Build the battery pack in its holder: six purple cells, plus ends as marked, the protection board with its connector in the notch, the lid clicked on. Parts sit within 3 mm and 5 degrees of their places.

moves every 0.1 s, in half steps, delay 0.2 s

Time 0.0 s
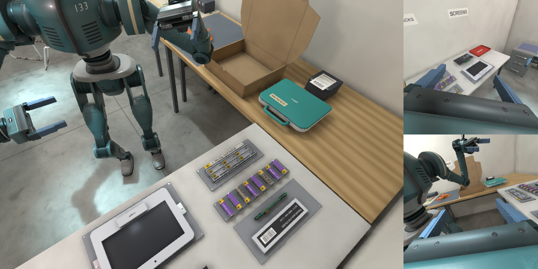C552 R390621365581507558558504419110e299638387 L481581390491532406406528519110e504633466

hold
R500494500 L500494500
R500480500e500482500 L500482500e500480500
R500464500e500464500 L500464500e500464500
R500452500e500452500 L500450500e503450499
R500448500e501452498 L500446500e507446498
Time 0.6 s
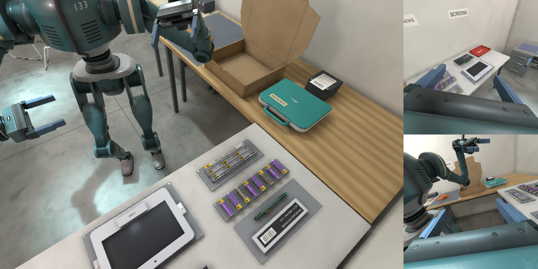C552 R390618365581507558558504418110e299637387 L481579390491532406406528519110e504631466

R500450500e501454498 L500452500e504450499
R500458500e500458500 L500460500e497460501
R500472500e501462504 L500472500e489474502
hold
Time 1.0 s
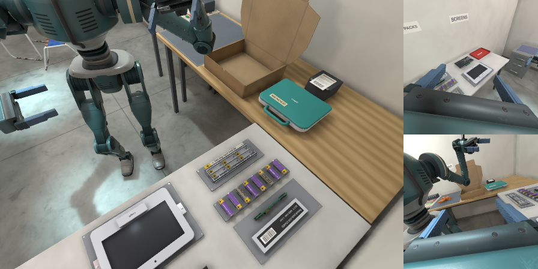C552 R390608365581508558558504419110e299627387 L481568390491533406406528519110e505620465

hold
hold
L500498500
hold
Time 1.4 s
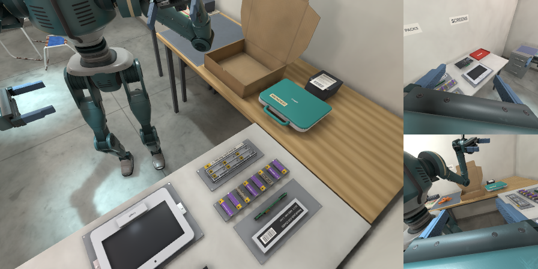C552 R390606365581507558558504419110e299622387 L481566390491532406406528519110e503617466

B501501501
B505503503
B513507508
B522513513
B531518519
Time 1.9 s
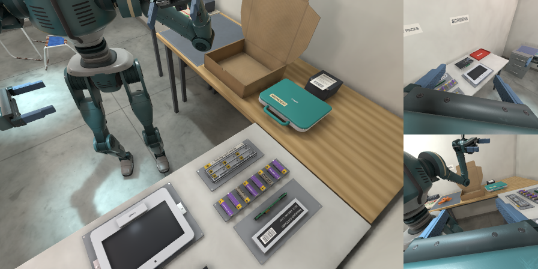C552 R391605365581507558558504419110e300622386 L481565390491532406406528519110e504617466

B538523523
B544527528
B549531531
B554533534
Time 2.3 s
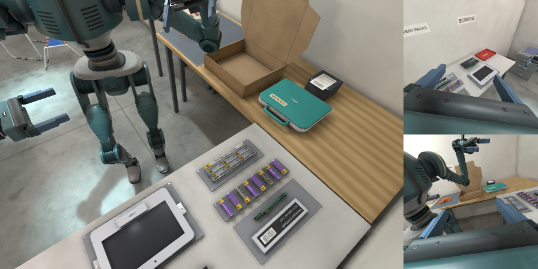C552 R405605355578507562562504422110e313622372 L494565385496532405405528514110e513617462

B557535536
B560537537
B561538538
B561538538
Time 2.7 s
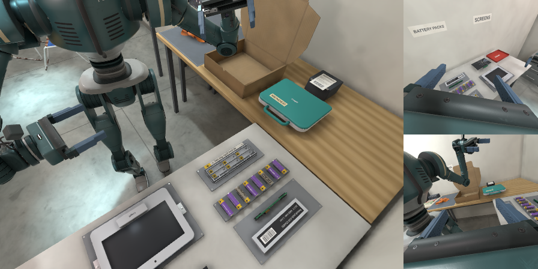C552 R434605340572507569569504428110e341622348 L520565378505532406404528505110e531617457

B559537537
B556536536
B553533533
B548529530
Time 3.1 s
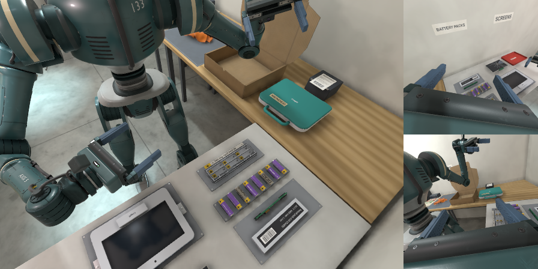C552 R469606326563507577577504436110e375622324 L550566373515532407404528494110e553617452

B542526526
B535522523
B528517518
B520512513
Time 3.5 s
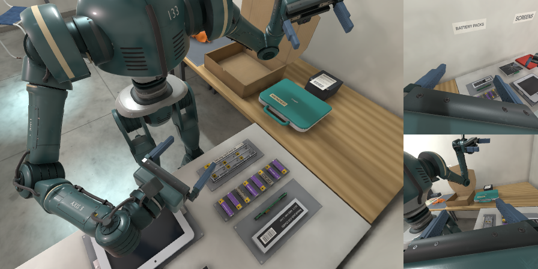C552 R499606317556507582582504443110e405622307 L575566371523532408405528486110e570617451

B512507507
hold
hold
hold
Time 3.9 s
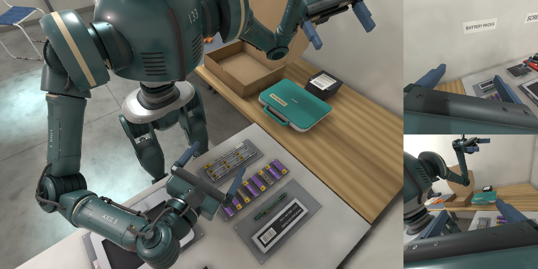C552 R512606314553507585585504447110e419622300 L586566372527532409406528482110e578617451

hold
hold
hold
hold
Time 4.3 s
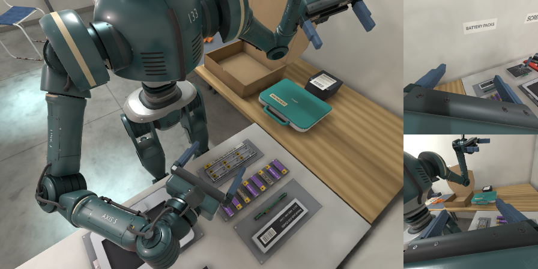C552 R512605314553507585585504447110e419622300 L586565372527532409406528482110e578617451

R510506501499506504460
R525514500499514508460
R544528502499524515460
R559538501499534521460
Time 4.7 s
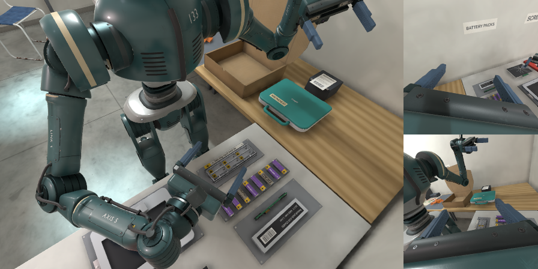C552 R513606314555509583583505444103e419622300 L586566372527532409406528482110e578617451

R564546499498540525460
R561550494498542525460
R558552491497544527460
R551554488497544527464
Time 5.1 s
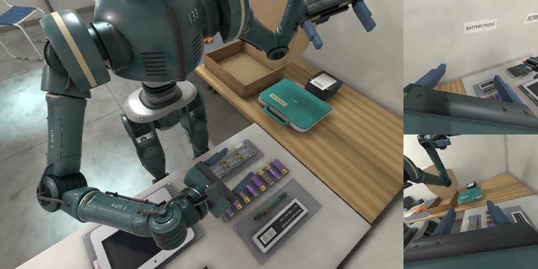C552 R525614314572519567565516426067e418623301 L586566372527532409406528482110e578617451

R543554485498544525500
R538556483498544525500
R529554483497544527500
R521554482497542527500
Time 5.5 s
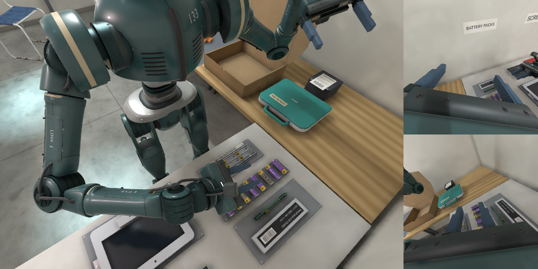C552 R535626312584534542536524410031e418622300 L586566372527532409406528482110e578617451

R513554481498542525500e515516512
R508552482498542525500
R502552482498542525500
R494552481498544525500
